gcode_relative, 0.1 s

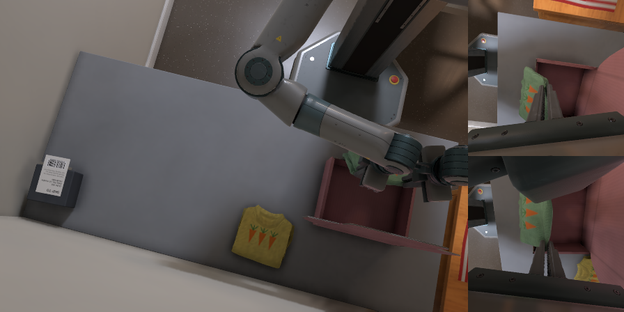R 557 -57 179, 0 0 -100, 99 -12 0, 7. L 549 72 181, 1 0 -100, 95 30 1, 7. Base. Camera 797 -349 1245, -18 -5 -98, -27 96 0

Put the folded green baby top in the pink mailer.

T1 G91 G1 X4.0 Y0.0 Z-3.6 A0.0 B0.2 C-0.1 S5.8
T2 G91 G1 X4.7 Y0.0 Z-3.9 A0.0 B0.0 C1.7 S7.2
